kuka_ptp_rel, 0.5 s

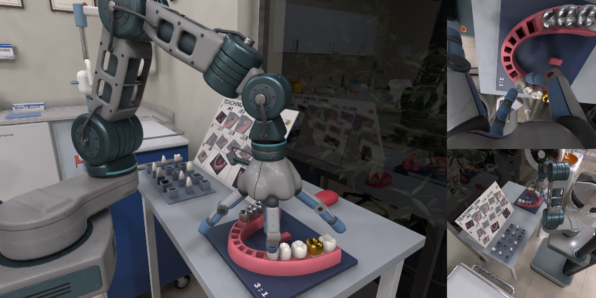R joints -33 87 16 110 -2 50 -18, 430 -208 78, 6 -4 -100, 83 -55 7, 160, tips 0 -126 136, 24 0 158, 0 125 137, -25 0 158. Torso joints 591. Base. Camera 143 -542 383, 46 83 -30, 87 -49 0

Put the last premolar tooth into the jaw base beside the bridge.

PTP_REL {A1 -10.76, A2 -1.57, A3 -8.02, A4 8.99, A5 2.16, A6 -1.53, A7 18.99}
